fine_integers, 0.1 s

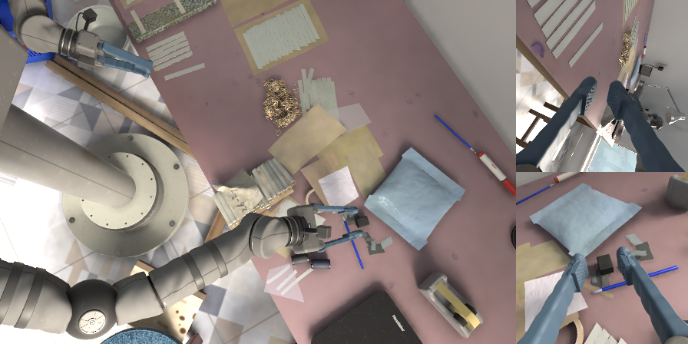R 812 -10 807, 82 32 -48, 36 -93 0, 38. L 238 261 810, 91 4 -41, 41 2 91, 15. Camera 615 -126 1750, -4 19 -98, 98 21 0
81194,-982,80686,-25026,-4673,-14914,3775,23771,26119,81015,14883,15487,10019,1507

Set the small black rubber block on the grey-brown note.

81120,-959,80646,-25003,-4636,-15019,3775,23770,26116,81017,14887,15479,10017,1507
